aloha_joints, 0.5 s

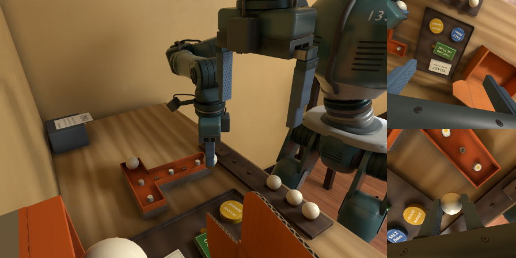R joints 72 35 -76 106 -103 98 111, 433 -121 88, 0 -1 -100, -68 -74 1, 31. L joints 114 16 -94 71 -69 99 -124, 509 62 307, 0 0 -100, 0 100 0, 110. Torso joints 404. Base. Camera 784 272 452, -54 -70 -48, -78 63 -4
[1.983, 0.281, -1.646, 1.242, -1.207, 1.735, -2.165, 1.00, 1.260, 0.603, -1.324, 1.841, -1.799, 1.709, 1.934, 0.28, 0.404, 0.000, 0.000, 0.000]

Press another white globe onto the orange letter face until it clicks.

[1.983, 0.281, -1.646, 1.242, -1.207, 1.735, -2.165, 1.00, 1.330, 0.599, -1.299, 1.458, -1.790, 1.685, 1.562, 0.00, 0.404, 0.000, 0.000, 0.000]
